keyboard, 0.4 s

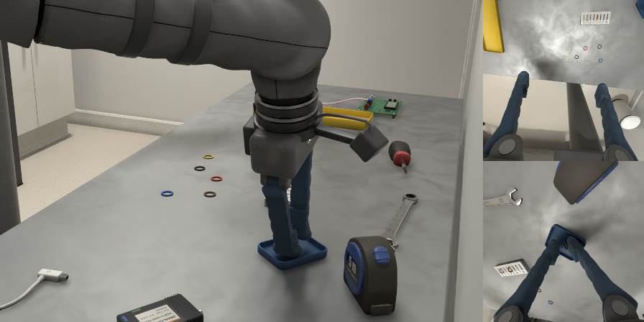R 67 327 640, 10 97 24, -40 26 -88, 16. L -40 65 980, 0 100 0, -38 0 -92, 124. Camera 353, 1 34 94, 100 -2 0

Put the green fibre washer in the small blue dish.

R> r9 x3
